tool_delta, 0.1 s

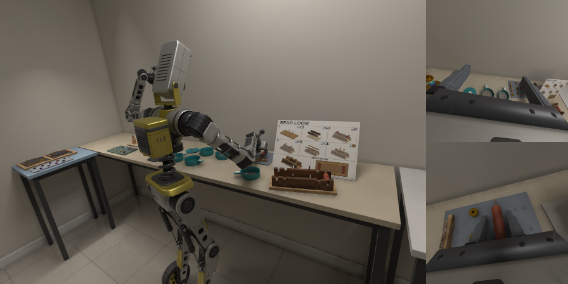R 283 548 1400, 43 67 60, 81 1 -59, 40. L -286 67 1535, 72 43 55, 66 -18 -73, 110. Base. Camera 592, -3 31 95, 99 11 0

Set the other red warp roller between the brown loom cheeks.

R488500512501500499500 L500500500 B500500500
